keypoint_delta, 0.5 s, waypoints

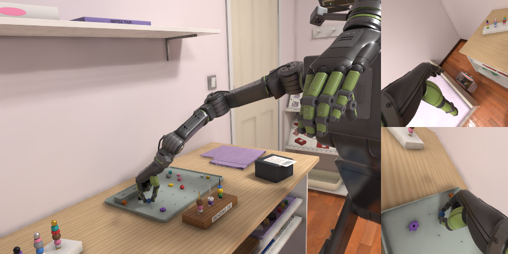R -185 479 989, 0 100 0, -100 0 0, 4, tips 15 33 124, 15 60 126, 6 44 67, -10 41 59, -21 40 53. L 212 108 458, 0 100 0, 85 0 53, 96, tips 15 12 123, 21 -106 124, 4 -106 125, -13 -107 122, -28 -104 102. Base. Camera 511, -2 22 97, 100 7 0

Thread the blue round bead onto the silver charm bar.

R565449478494501505505501494t501509498i501492497m500500497r500501498l500500500 L500500500 B500500500
